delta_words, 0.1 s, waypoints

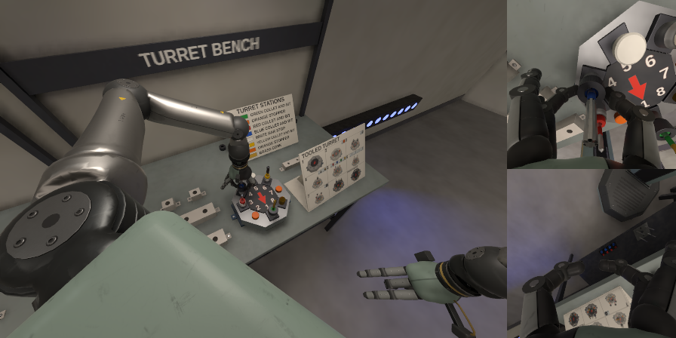R 393 555 49, -6 100 0, -100 -6 3, 18, tips 0 -19 129, 23 102 129, 0 17 131, -23 102 129. L -55 637 430, -2 100 1, 98 2 -19, 33, tips 0 26 144, 23 -80 145, 0 -25 146, -23 -83 143. Base. Head 32 50. Camera 757, 0 77 64, 100 0 0

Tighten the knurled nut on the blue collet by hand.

R right 1 ccw 1 tipright 1 close 1t500500500i500500500m500501500r500500500 L right 1 up 1 tipaway 0 close 14t500466484i500500500m500548471r500500500 B500500501 E496500
